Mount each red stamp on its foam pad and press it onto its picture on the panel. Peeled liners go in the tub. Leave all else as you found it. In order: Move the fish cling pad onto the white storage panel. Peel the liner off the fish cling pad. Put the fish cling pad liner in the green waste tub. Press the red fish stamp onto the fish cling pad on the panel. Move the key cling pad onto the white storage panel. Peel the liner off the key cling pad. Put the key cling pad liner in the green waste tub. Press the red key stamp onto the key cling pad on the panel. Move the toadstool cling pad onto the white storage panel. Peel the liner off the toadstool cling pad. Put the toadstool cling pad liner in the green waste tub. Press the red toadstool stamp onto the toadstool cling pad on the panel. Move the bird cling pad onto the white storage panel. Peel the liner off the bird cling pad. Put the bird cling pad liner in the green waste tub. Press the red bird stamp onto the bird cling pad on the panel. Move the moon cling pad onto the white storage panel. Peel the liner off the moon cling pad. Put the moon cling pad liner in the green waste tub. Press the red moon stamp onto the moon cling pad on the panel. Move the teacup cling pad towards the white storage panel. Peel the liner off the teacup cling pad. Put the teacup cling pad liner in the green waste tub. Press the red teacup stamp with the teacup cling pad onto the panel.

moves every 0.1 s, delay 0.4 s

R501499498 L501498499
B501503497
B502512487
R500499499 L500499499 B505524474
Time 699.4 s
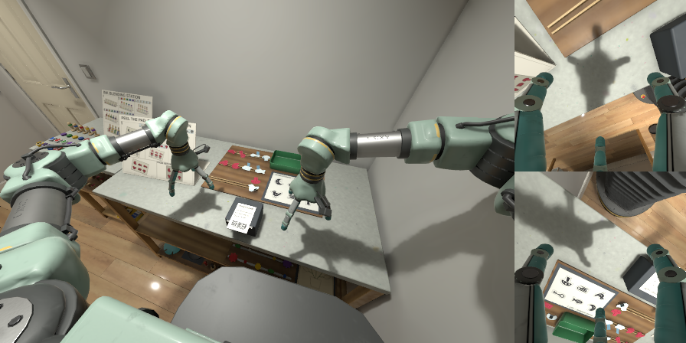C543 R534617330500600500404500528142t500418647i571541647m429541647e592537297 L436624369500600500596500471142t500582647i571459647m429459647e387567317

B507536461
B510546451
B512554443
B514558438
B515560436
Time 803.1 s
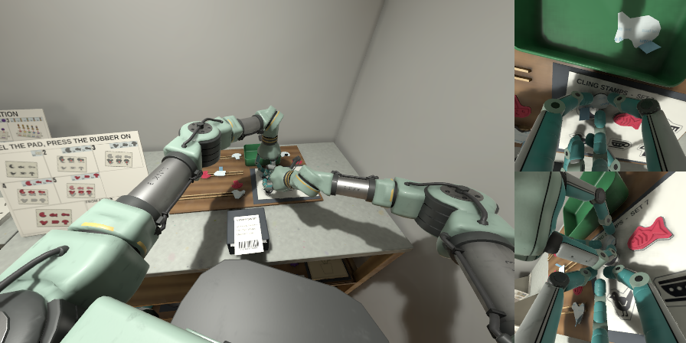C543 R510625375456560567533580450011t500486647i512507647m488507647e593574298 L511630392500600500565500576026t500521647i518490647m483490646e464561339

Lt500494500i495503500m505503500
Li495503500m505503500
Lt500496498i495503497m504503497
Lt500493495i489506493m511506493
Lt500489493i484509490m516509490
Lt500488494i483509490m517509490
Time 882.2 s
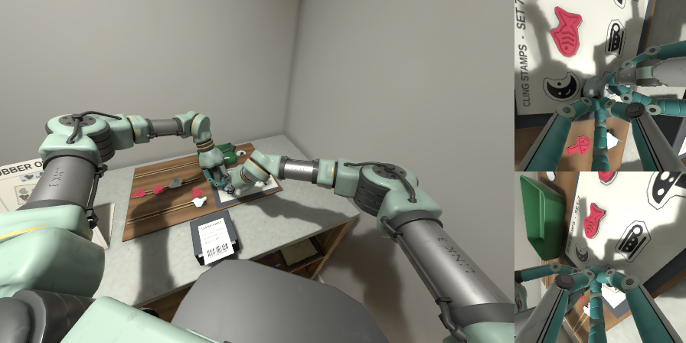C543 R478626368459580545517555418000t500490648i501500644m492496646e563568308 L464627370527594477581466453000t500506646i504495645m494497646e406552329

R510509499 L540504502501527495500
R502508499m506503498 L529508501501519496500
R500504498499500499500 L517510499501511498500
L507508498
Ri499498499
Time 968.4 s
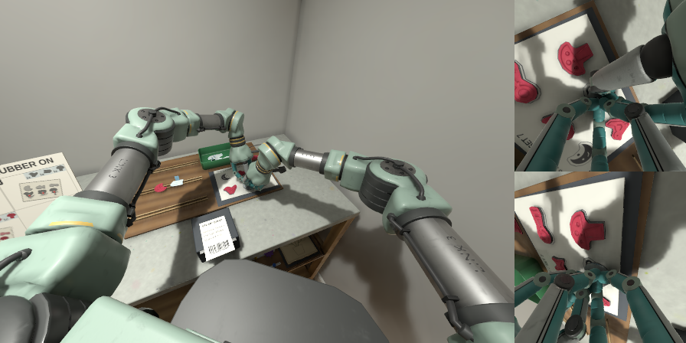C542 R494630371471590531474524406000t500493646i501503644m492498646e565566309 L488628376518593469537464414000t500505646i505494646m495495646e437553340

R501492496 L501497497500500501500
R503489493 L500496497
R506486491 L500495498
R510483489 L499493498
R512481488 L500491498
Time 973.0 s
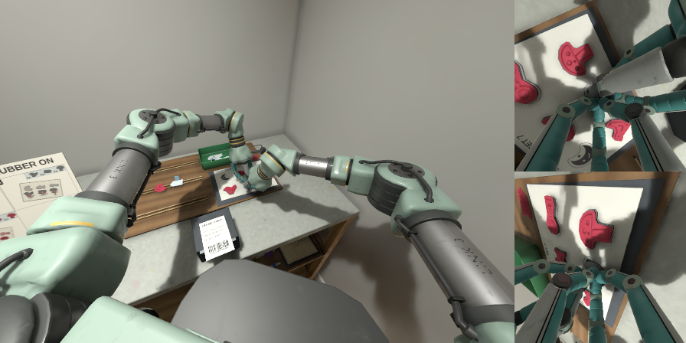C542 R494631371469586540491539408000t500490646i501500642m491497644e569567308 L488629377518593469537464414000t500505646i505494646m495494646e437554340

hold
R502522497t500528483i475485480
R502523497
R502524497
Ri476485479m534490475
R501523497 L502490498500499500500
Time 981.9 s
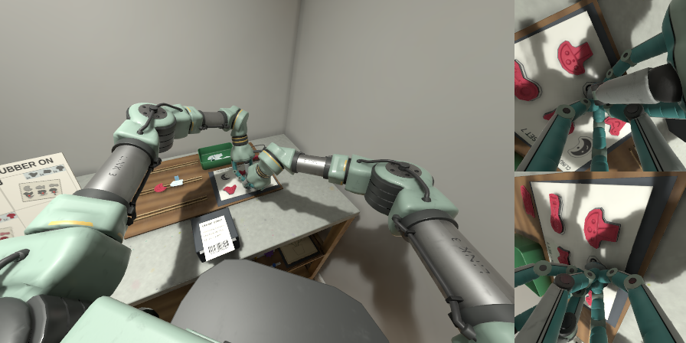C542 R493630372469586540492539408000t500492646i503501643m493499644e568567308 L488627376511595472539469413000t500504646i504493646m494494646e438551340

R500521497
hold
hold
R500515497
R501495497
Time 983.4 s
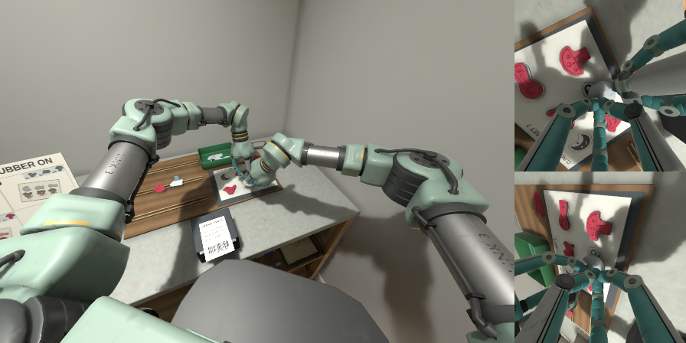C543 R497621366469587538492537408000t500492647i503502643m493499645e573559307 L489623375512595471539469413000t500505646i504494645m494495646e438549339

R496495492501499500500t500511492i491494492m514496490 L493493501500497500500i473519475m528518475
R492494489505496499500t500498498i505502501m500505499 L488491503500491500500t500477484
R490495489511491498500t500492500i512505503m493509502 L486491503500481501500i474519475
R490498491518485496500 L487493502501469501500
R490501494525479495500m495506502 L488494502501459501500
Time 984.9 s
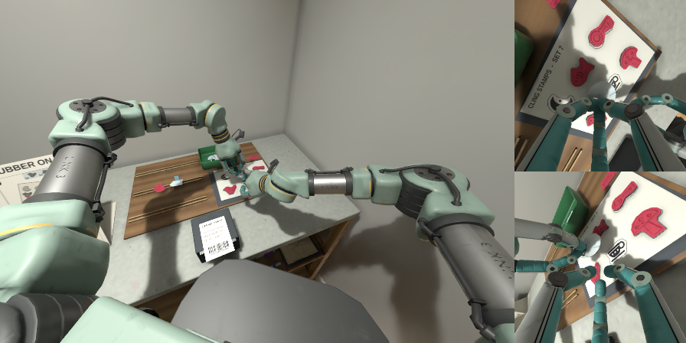C543 R488621363452562562536578450014t500485647i514507646m487508647e580566304 L479619379528596499596472496000t500505646i504494645m494495646e413546333

L493500501503447501500
L493501501504447501500
L493501501504447501500
L494502501504448501500
L494503502504448501500
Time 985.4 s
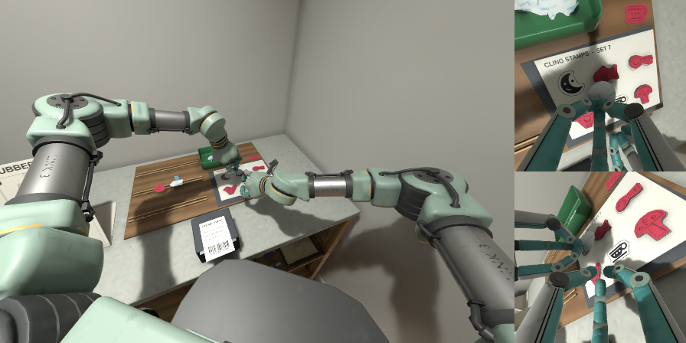C543 R488621363452561563537580452012t500486647i512507647m488507647e581567304 L475619381519596521575472560000t500505646i504494645m494495646e408543330

L494505502505448501500
L495507502505448501500
L496509502505448501500
L497510501505451501500e535507512
L498510501505457501500
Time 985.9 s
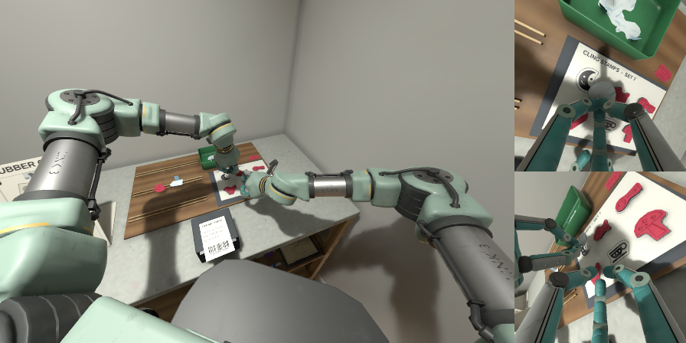C543 R488621363452561563537579452012t500486647i512507647m488507647e581567304 L472620382497595532515469594000t500505646i504494645m494495646e413541332

L498511500504468501500
L499513499502481501500
L499513499501491500500t500487492i484511488m517510488
L500508499t500499499i498501499m502501499
Lt500501500i501499500m499499500
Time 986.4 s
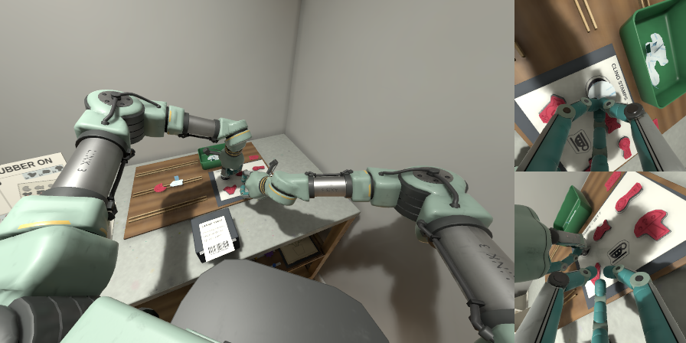C543 R488621363452561563537579452012t500486647i512507647m488507647e581567304 L469625383474592529453462579000t500505646i504494645m494495646e425543336

Lt500502500i502499500m498499500
Lt500503499i503499499m498499499
R500499499 Lt500508500i506498500m495498500
Lt500511500i509498500m494498500
Li508498501
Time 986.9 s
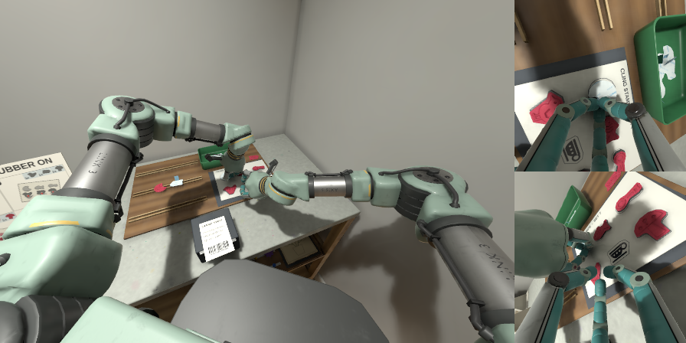C543 R488621363452561563537579452012t500486647i512507647m488507647e581567304 L469629384471592526443461572002t500507646i505493646m492494647e428546337

Lt500504501i505500501
hold
L501496498t500507500i508497500m492496500
L503491497t500514500i513493500m486492500
L503486496498500498500
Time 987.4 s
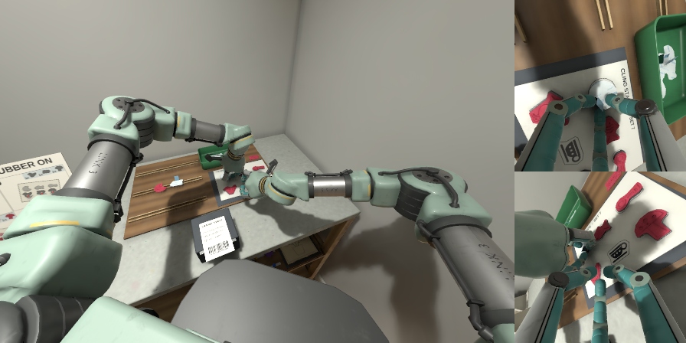C543 R488621363452561563537579452012t500486647i512507647m488507647e581567304 L469629383471592526443461573018t500518646i514491646m486492646e428547337

L502483497495498494500
R499499500 L498485500490496488500t500503500i504498500
R494500505 L492490505486494482500
R487502511 L488495509483494479500
R480503517e475500507 L486499510484495480500
R476505521 L489499509488496484500
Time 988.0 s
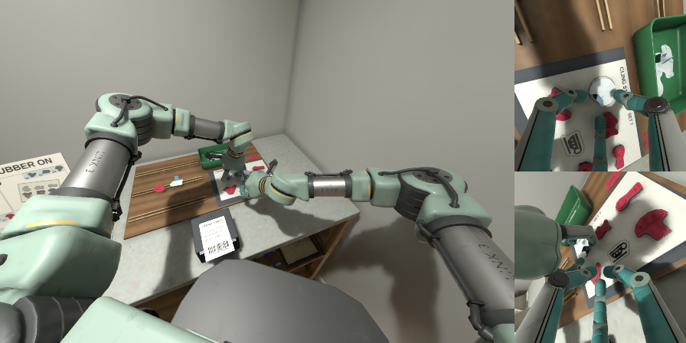C543 R488621363452561563537579452012t500486647i512507647m488507647e581567304 L469626383473593525442464573047t500531647i527485646m473484646e428545337

R475504523 L494499504493497490500
R477504520
R481503516
R487502511
hold
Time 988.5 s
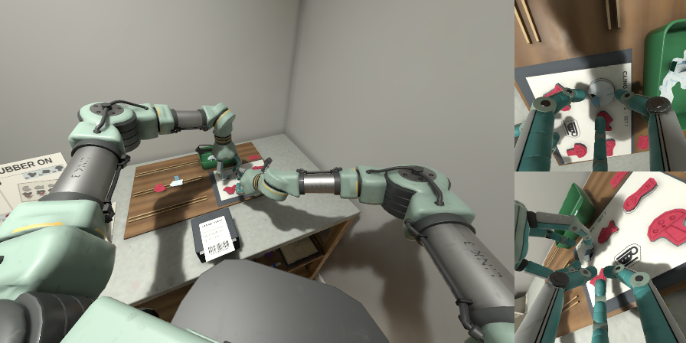C543 R482623368452561563537579452012t500486647i512507647m488507647e574568306 L466624385496600503431495573049t500532647i528484646m472484646e419549335

hold
hold
hold
L500503498500496501500t500498500i498501500m501501500
L499507498500492501500t500494498i494504498m506503498
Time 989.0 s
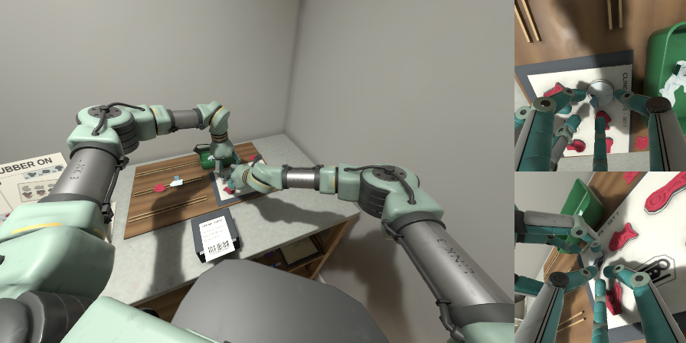C543 R475625375452561563537579452012t500486647i512507647m488507647e564569308 L466624386500600500430500572049t500532647i528484646m472484646e418550335

L499512498500490501500t500498500i498501500m502501500
L500512498500492500500t500501500i500499500
L500511498i502498501m498499501
L501508498500498500500
hold
L501501499
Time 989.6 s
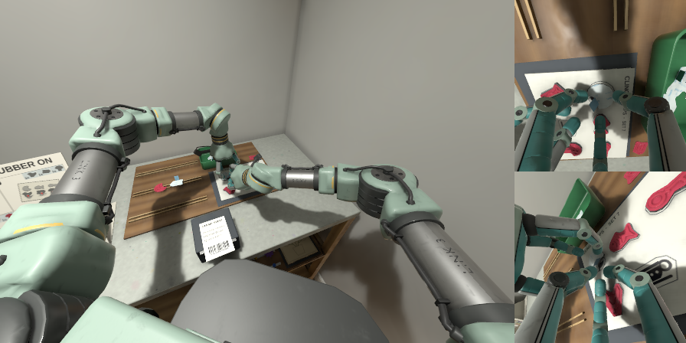C543 R475625375452561563537579452012t500486647i512507647m488507647e564569308 L465626386500600500426500567042t500529646i525486646m475485645e418551335

hold
Lt500496500i497502500m503502500
Lt500492500i494504500m506504500
Lt500496499i495503499m504503499
Lt500497498i495503498m506503498
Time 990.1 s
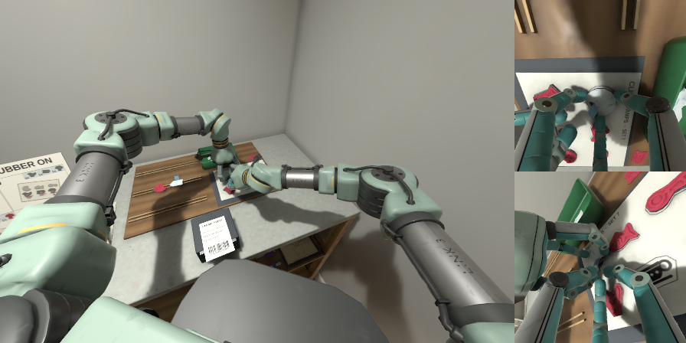C543 R475625375452561563537579452012t500486647i512507647m488507647e564569308 L465630386500600500423500564046t500531647i526484646m473484646e419554335

Lt500494498i493504497m508505497
L500499498
Li493504498
Lt500496499i493504498m507504498
Lt500495498i492504497m509504497
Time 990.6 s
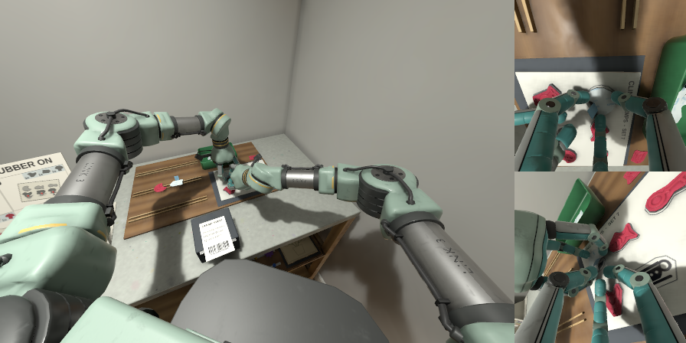C543 R475625375452561563537579452012t500486647i512507647m488507647e564569308 L465630386500600500423500564038t500527646i522487646m476486646e419554335

Lt500494498i492505497m510505497
Lt500493498i491506496m511506496
Lt500495498i492505497m509505497
Lt500500499i498501499m504502499
L500496498t500506500i505498500m497498500
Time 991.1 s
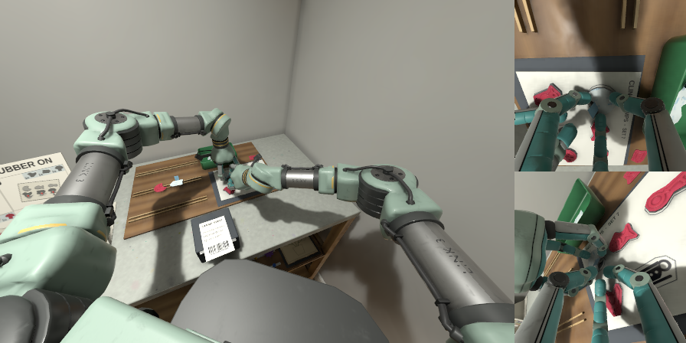C543 R475625376452561563537579452012t500486647i512507647m488507647e564569308 L465630386500600500423500564033t500524646i520488646m478488646e419554335

L500490498t500508501i507496501m495496501
L500484499i508496501m494496501
L500479499i507496501m496497501
L501482499i502499500
L501488498
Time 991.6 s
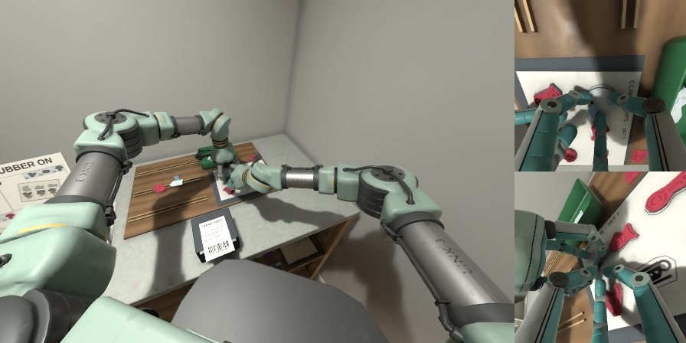C543 R475625376452561563537579452012t500486647i512507647m488507647e564569308 L465630386500600500423500564035t500526645i521488645m477488646e419554335

hold
hold
hold
L500503498500499500500
L499508497501498500500
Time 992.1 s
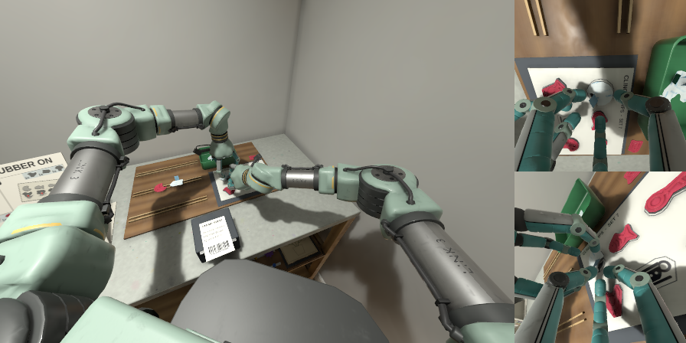C543 R475625375452561563537579452012t500486647i512507647m488507647e564569308 L465624386500600500423500564048t500531646i528484646m473484647e418550335

L499512497
L499513497501498500500
L500511498500499500500
L500509498
hold
L501501498
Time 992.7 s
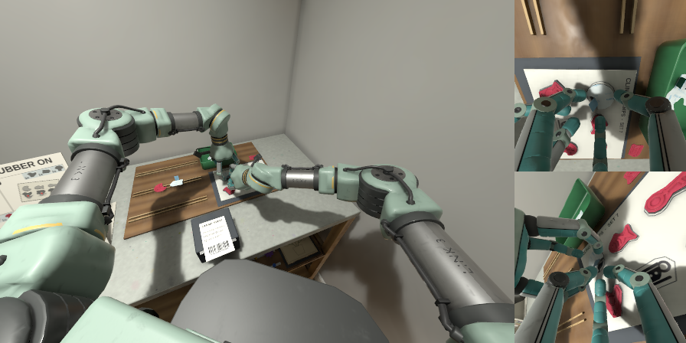C543 R475625375452561563537579452012t500486647i512507647m488507647e564569308 L465627385500600500422499562047t500531646i528484646m473484647e418551335

hold
Lt500496500i497502500m504502500
Lt500490500i491505500m509505500
L500499499t500497499i495503499m505503498
Lt500497498i495503498m506504497
Lt500497499i495503498m508505497
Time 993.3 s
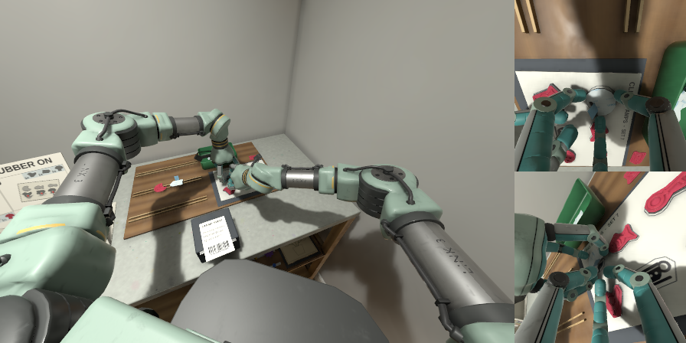C543 R475625375452561563537579452012t500486647i512507647m488507647e564569308 L465630385500600500421500562047t500531646i528484646m473484647e418554335

Lt500494499i493504498m509505498
Li493504498
Lt500494498i493504497m509505497
Li492505497m510506496
Lt500493497i491505496m511507495
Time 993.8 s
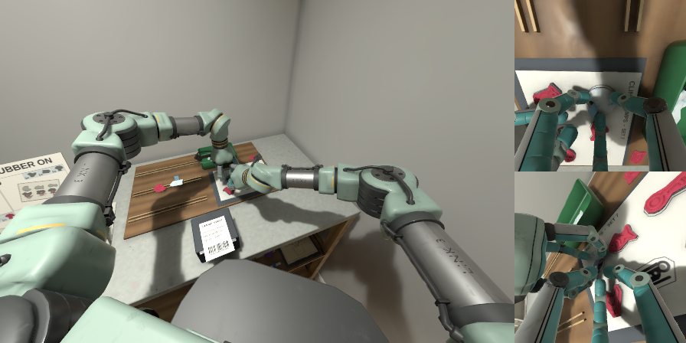C543 R475625376452561563537579452012t500486647i512507647m488507647e564569308 L465630385500600500421500562035t500525645i522488646m478487645e418554335

Lt500492497i493504497m512507495
R499499502500496500500 Lt500492497i495503498m512508495
R497500507500489500500 Lt500491497i496502498m513509494
R494501513500486500500 Li496502498m514510494
R493503514500488500500 Lt500490496i496502498m514510493
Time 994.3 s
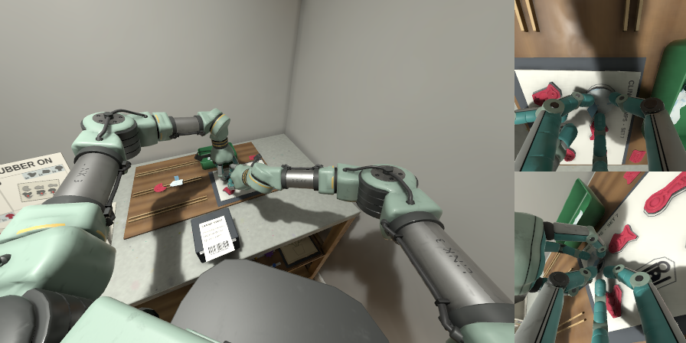C543 R475625376452561563537579452012t500486647i512507647m488507647e564569308 L465630385500600500421500562027t500523645i515492643m480487646e418554335

R492504512 Lt500489495i496502498m515511492
R493505508e482498501
R494503505501499501500t500505500i496498500m505497500e487501500
R496503502
Rt500505500
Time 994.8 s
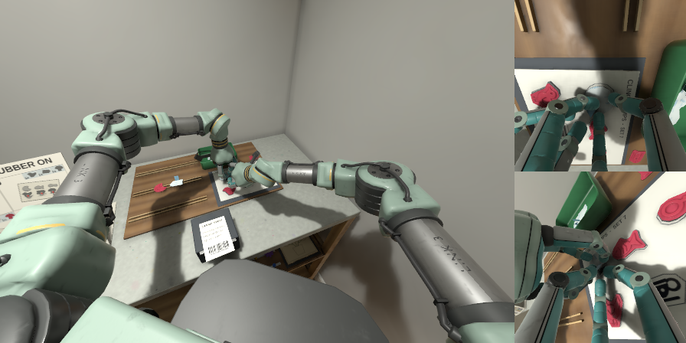C543 R473626379445561556543579457012t500486647i512507647m488507647e561567308 L465630386500600501421500562021t500522645i509495640m481487645e418554335

R498502499500500500500t500505500i497497501m505497500
R498502499t500501499m505496499
Ri497497500
R498502499t500508496i495496496m507494495
Rt500518491i484490488m519487486
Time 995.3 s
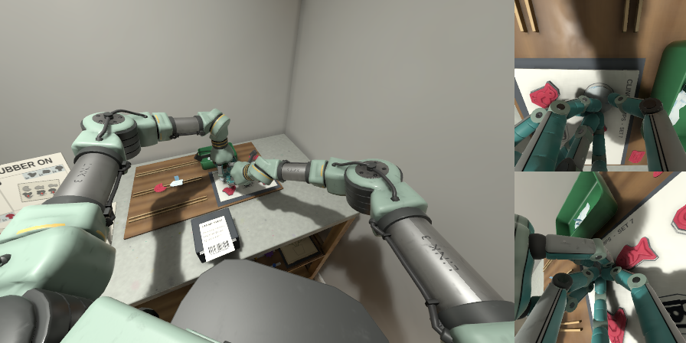C543 R471628382443560555544580458004t500490647i508506646m491506647e557567309 L465630386500600501421500562018t500521645i506497639m482487645e418554335

R498500499t500526485i475485478m528482475
R499498499t500526483i473485476m530479472
R499496499m529478472
R499495498i475489479m523479476
R501494498i474490479m519482480 Lt500497499i501499501m506504497
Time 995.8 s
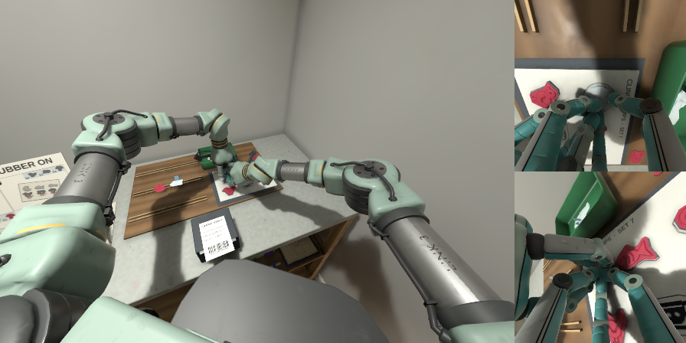C543 R470628382443561555544580458000t500491647i505502645m494507647e555567309 L465630386500600501421500562018t500521645i506497639m482487645e418554335

R502493498 Lt500499500i502499501m505504498
Lt500503502i506497503m500500501
Lt500504502i506497503m499499501
Rm518480479 Li506497503m498498501
Lt500499501i500499502m501500501
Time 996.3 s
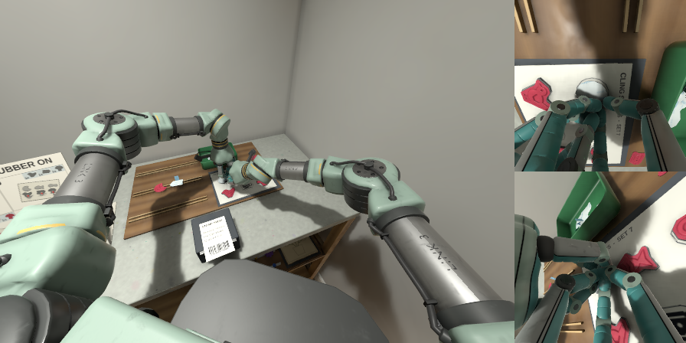C543 R470627382443561555544579458000t500494646i506497643m504506642e556566309 L465630385500600500421500562005t500513642i506497639m490494641e418554335

Rt500518488i478495485m511484486 L501499498t500505503i507496504m492494505
Rt500512492i485500492m504488493 Li506496504m491493505
Rt500506496i493504498m496493499 Li507496503m490492505
Rt500501498i498508501m491496501 Li506496503m493494503
Rm492495501 L500498499i507495503m500499500
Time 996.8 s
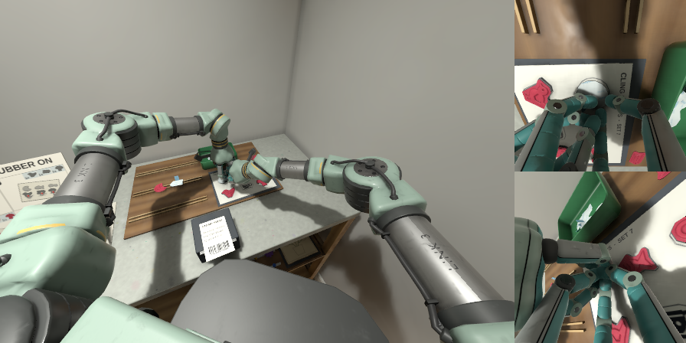C543 R470626383443561555544580458000t500493646i507497643m505507642e556566309 L465630385500600500421500562014t500517644i512493643m488494643e418554335

Ri498507500 Li508495504m503502499
Ri498505501 Li508494504
Ri497503500
R499499497m498497500 L501500498i507494503m503502499
Rt500502499
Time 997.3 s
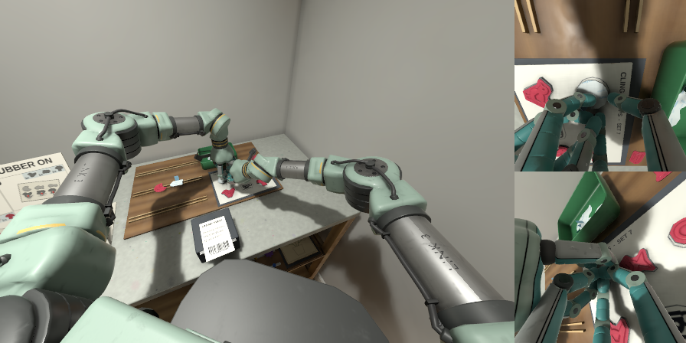C543 R470626383443561556544580458000t500491646i509500644m498506644e556566309 L465630385500600500421500562027t500521646i515492645m478487648e418554335

Li507494503
Li507493503m503502498
Rt500503499i497502499m498496500
hold
hold
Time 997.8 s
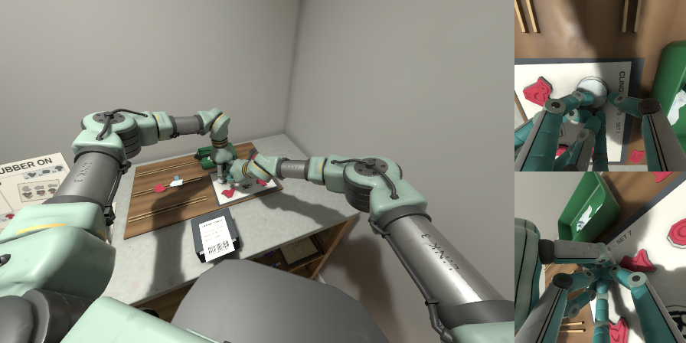C543 R470626383443561555544579458000t500492646i509502645m497506644e556565309 L465629386500600500421500562026t500521646i518491646m481489647e418553335

Ri498502500m498497500 Li507492503
R500498496 Li507492504m502500500
R503495492m497497500
R508491488i498502500 L501499497t500505500i513489503m497496500
R514488484t500499500i501503500m495499501 L501494497t500508500i516487502m493495500
R517485482t500495501i505505501m492502502 L501488497t500507500i518486502
R517486482t500493501i507505502m490503502 L501482498m494497501
R513487485t500494501i505503502m493503502 L501480498
R508492490m497502501 L500485498i495505499
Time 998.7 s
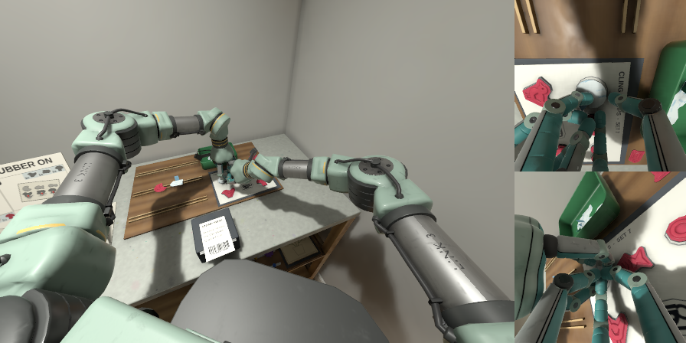C543 R472625381443561555544579458001t500493646i509504645m494505644e558565309 L465629385500600500421500562030t500524646i520488647m482489646e418553335

L500491499i491508498
Ri499499500m501500500 Li491508498
R501499498
hold
Rt500501500i499499500m501499500 Lt500501500i500501500m499500500
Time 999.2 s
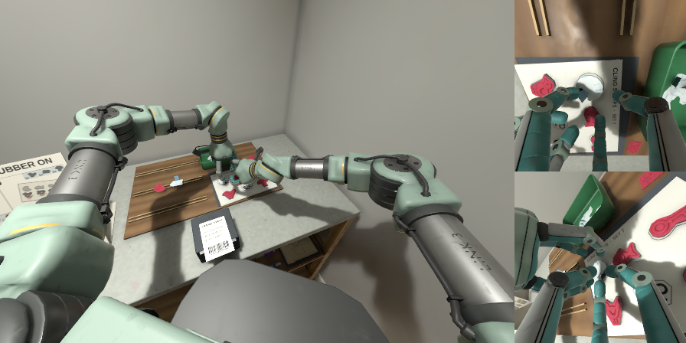C543 R477620376443561555544580458016t500485647i515509647m485508646e567563308 L465624385500600500421500562049t500529646i533479648m475485647e417550335

R500501494 L500499495500499500500t500502500i501500500m498499500
R498506489501498500500 L499500490
R496510485500497500500i499499500m501500500 L498503485500497500500
R496512484500497500500m501500500 L498506482500496500500
R496508487500497500500 L499510484500496500500
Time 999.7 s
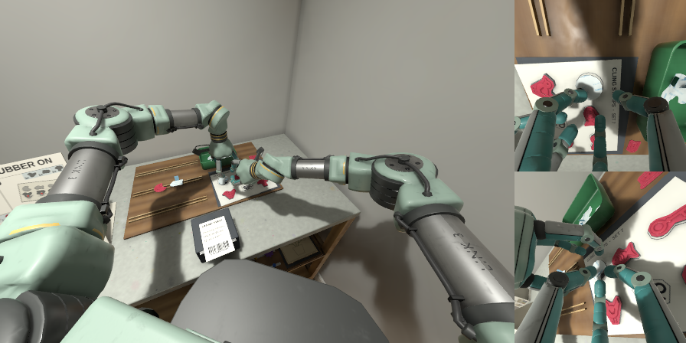C543 R477620376443561555544580458014t500486647i514508647m486508646e568562308 L465623385500600500421500562044t500530646i526485647m475485647e417550334

R499505491 L499513489500497500500
L500513494
L501511497
L501507498
hold
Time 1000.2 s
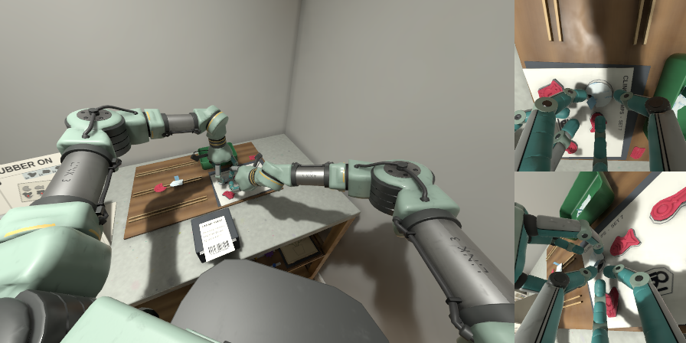C543 R475624371441561553545579460012t500486647i513507647m487507646e569566307 L464626380500600500419500558046t500531647i527485647m473484647e414551333

hold
Lt500499500i499500500m501501500
Lt500491500i496502500m505503500
Lt500490500
Lt500501500i496503500m501501500
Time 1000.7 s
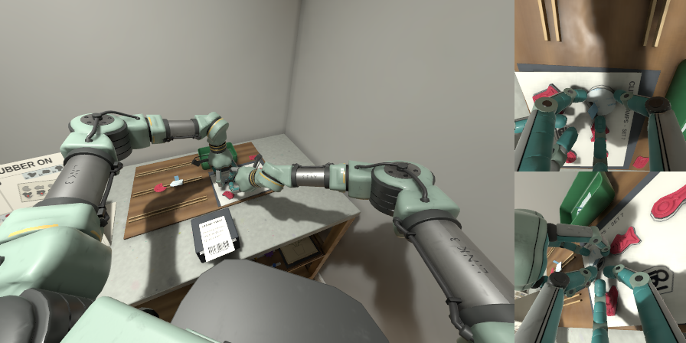C543 R475625371441561553546580460012t500486647i512507647m487507646e569567307 L464630379500600500418500558046t500531647i527485647m473484647e413554333

Lt500503499i495503500
hold
R500499498 Lt500498500i499500500m503501499
Lt500492499i493503497m509505497
hold
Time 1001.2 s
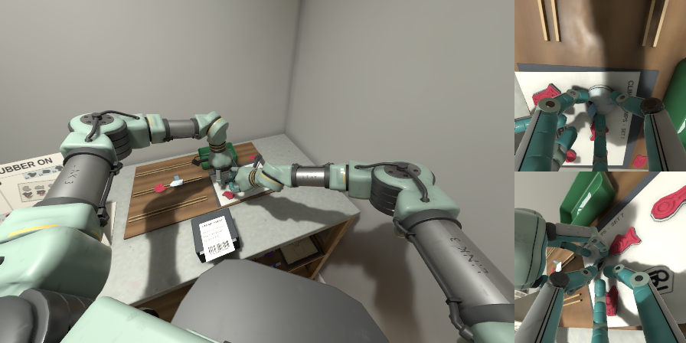C543 R476625371441561553546580460012t500486647i512507647m487507646e569567307 L464630379500600500418500558039t500527647i523487647m475486647e413553333

Lt500494498i493504497
Li492504497m507504498
Lt500496498i491505496m508504497
Lt500495498i490505496m509505497
Lt500494498i489506495m510505496
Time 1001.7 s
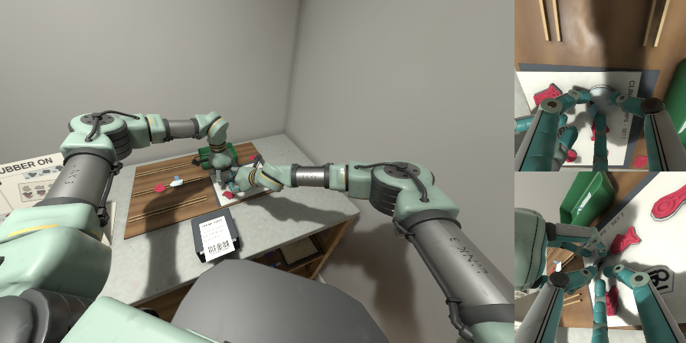C543 R475625371441561553546580460012t500486647i512507647m487507646e569567307 L464630379500600500418500558034t500524646i522488647m477488646e413553333

Lt500493498i488506495m511506496
R499499499 Lt500492497i487507494m512506495
R495500503500501500500 Li486507493m513507494
R490502507500502501500e483500503 Lt500491496i485508492m514507494
R487504509e477502504
R487506509500502500500e477503503
R490506507500501500500e481505502
R493506505t500505500i495498500m504498500e485506501
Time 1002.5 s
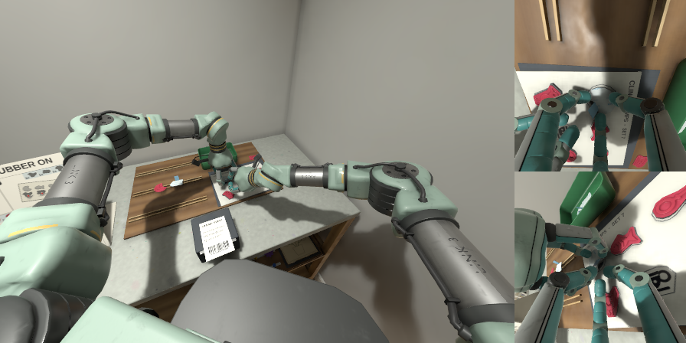C543 R474625371441561553546580460012t500486647i512507647m487507646e568567307 L464630379500600500418500558033t500523646i522488647m479488645e413553333

R495504503e488505501
R497503502t500506500i495497500m504498500e492504500
R498502501t500501500i495497500m504497500
Ri495497499m504498500
R499501499i499500499m504497500 Lt500495498i490505496m508504497
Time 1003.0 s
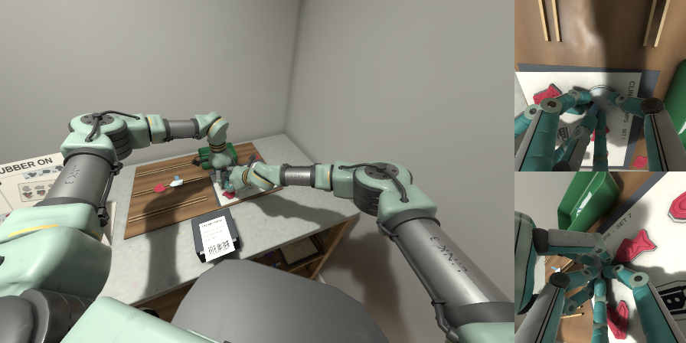C543 R470628375442561554544580459009t500488647i511506647m489506647e561568308 L464630379500600500418500558032t500523645i522488646m480489645e413554333

Rt500509496i492495495m507496495
R499500499t500518491i482490487m518490487
Rt500525484i473484477m527485477
Rt500525484i471483476m528484476
hold
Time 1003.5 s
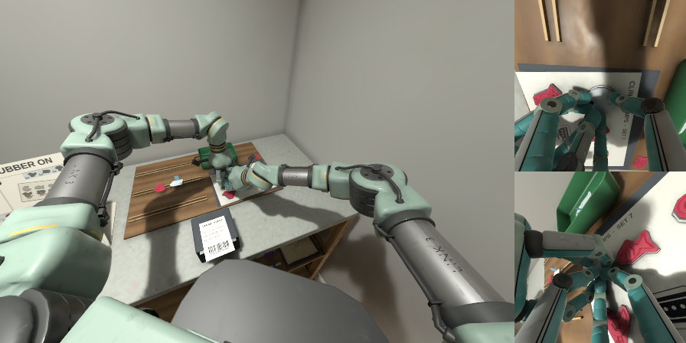C543 R469629376442560554544580459003t500489648i507504647m492504648e559569308 L464630379500600500418500558032t500524645i521488646m480489645e413554333

R499497499
R499496499
R499495499
R500494498 Lt500493498i490505496m509504496
Lt500492497i490505496m510504496
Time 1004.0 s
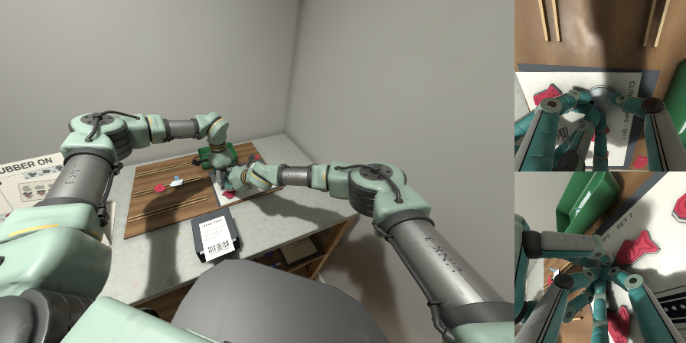C543 R469629376442561554544579459001t500491647i507504647m492505647e559569309 L464630379500600500418500558031t500524645i521488646m480489645e413553333

Lt500490496i489505495m511505495
hold
hold
hold
Lt500491496
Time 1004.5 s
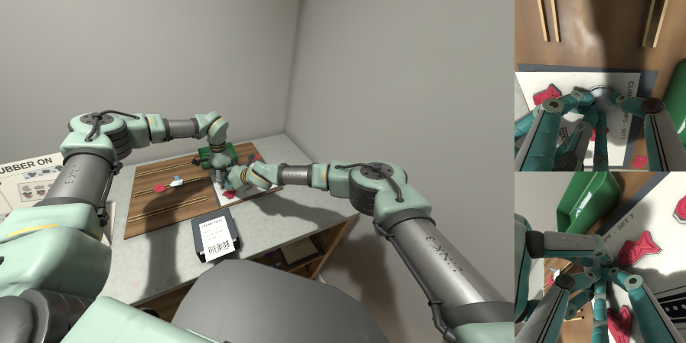C543 R469628376442561554545579458000t500494646i506504647m492505647e559568308 L464630379500600500418500558028t500524646i518491645m481490645e413553333

R500497498 L501499498t500496498i495502498m506501497
L501498498t500504500i505496501m497496500
R500496498 L501497498t500509501i510493502m491493502
R500496498 L501497498t500510501i512492502m490492502
R501497498m525484478 L501495498t500507501i509494502m492494502
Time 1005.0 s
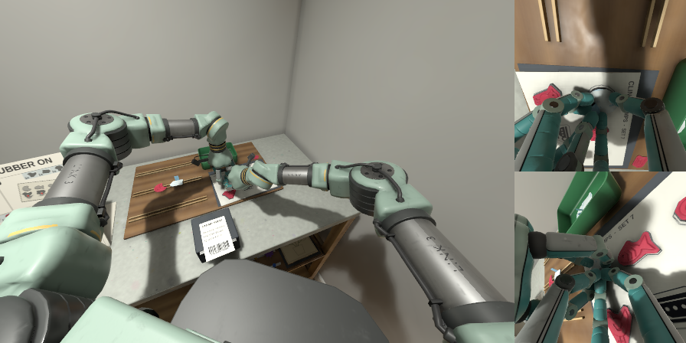C543 R469628376442561554545579459000t500494646i506504647m492505647e559568308 L464630379500600500418500557028t500523645i518491644m480491645e413553333

R503494496 L501491499i504497501m497497501
R507490493 L500486499
R513488487 L499480500t500499500
R518488482 L499475500
R520491480 L498473501
